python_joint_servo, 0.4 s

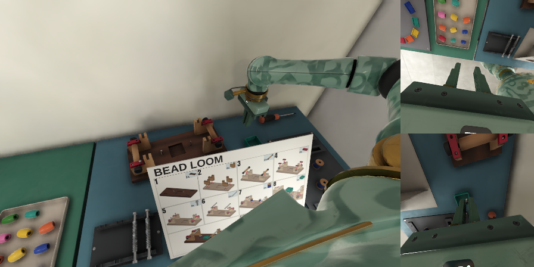R joints 71 74 -84 104 106 -90 -21, 405 -417 132, 1 0 -100, 98 -20 1, 8. L joints 102 71 -87 126 145 -124 78, 342 311 310, -7 1 -100, -35 -94 2, 32. Torso joints 424. Base. Head -31 50. Camera 105 -40 610, 55 -32 -77, -51 -86 0
right.servo_j([1.231, 1.289, -1.467, 1.810, 1.846, -1.569, -0.366])
right.gripper.move(0.008)
left.servo_j([1.776, 1.242, -1.520, 2.192, 2.526, -2.161, 1.364])
left.gripper.move(0.032)
torso.move(0.424)
base.move(0.000, 0.000, 0.000)
head.move(-0.535, 0.881)

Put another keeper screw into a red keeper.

right.servo_j([1.321, 0.912, -1.474, 1.508, 1.881, -1.677, -0.286])
right.gripper.move(0.000)
left.servo_j([1.779, 1.243, -1.519, 2.192, 2.530, -2.163, 1.365])
head.move(-0.537, 0.879)
